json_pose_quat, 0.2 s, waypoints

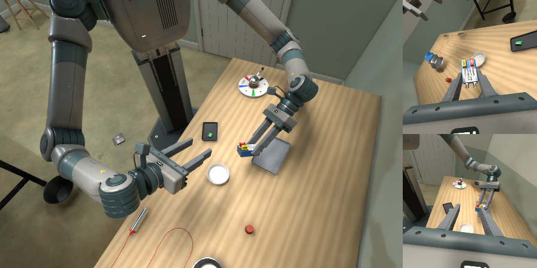R 599 -84 272, -34 81 -49, 90 42 8, 60. L 621 109 126, 17 -79 -59, -85 19 -49, 44. Camera 892 -165 819, -51 17 -84, 45 89 -9
{"right": {"position": [0.599, -0.084, 0.272], "rotation": [0.408, -0.445, -0.739, -0.300], "gripper": 0.060}, "left": {"position": [0.621, 0.109, 0.126], "rotation": [0.154, 0.474, -0.757, 0.423], "gripper": 0.044}}

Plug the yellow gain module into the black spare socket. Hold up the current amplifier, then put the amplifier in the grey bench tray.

{"left": {"position": [0.623, 0.134, 0.120], "rotation": [0.157, 0.570, -0.704, 0.393], "gripper": 0.034}}
